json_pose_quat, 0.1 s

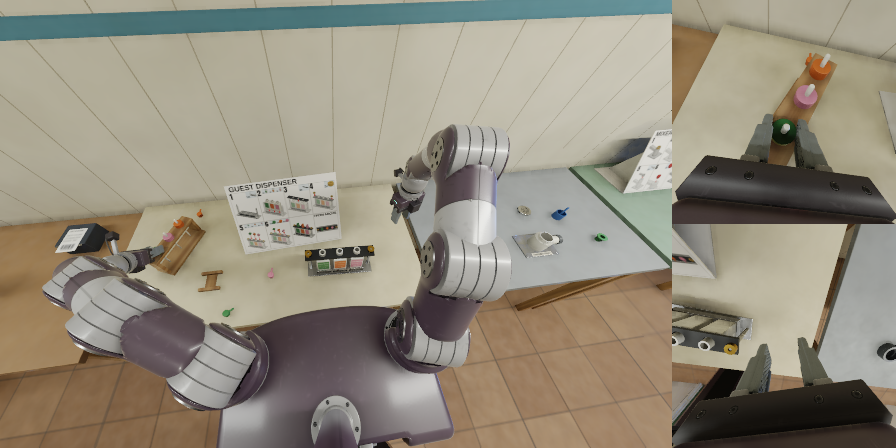R 451 -300 1068, 0 0 -100, 33 -95 0, 38. L 498 612 961, 71 -1 -71, -1 -100 1, 32. Base. Camera 14 -8 1709, 56 -8 -82, -14 -99 0
{"right": {"position": [0.451, -0.300, 1.068], "rotation": [0.000, 0.986, 0.166, -0.001], "gripper": 0.038}, "left": {"position": [0.498, 0.612, 0.961], "rotation": [0.005, 0.924, -0.003, 0.383], "gripper": 0.032}, "base": [0.000, 0.000, 0.000]}

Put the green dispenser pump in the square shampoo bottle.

{"left": {"position": [0.498, 0.612, 0.987], "rotation": [0.004, 0.924, -0.003, 0.383], "gripper": 0.022}}
